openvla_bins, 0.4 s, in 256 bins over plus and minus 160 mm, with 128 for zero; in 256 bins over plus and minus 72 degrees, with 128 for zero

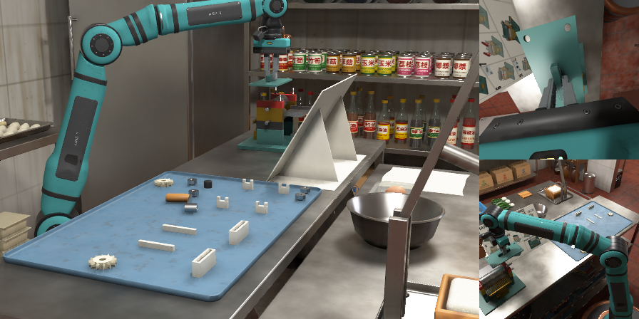R 103 -272 2071, 0 97 24, -94 -8 34, 14. Base. Camera 495, 0 -97 -25

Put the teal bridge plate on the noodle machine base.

144 133 183 128 128 128 0 128 128 128
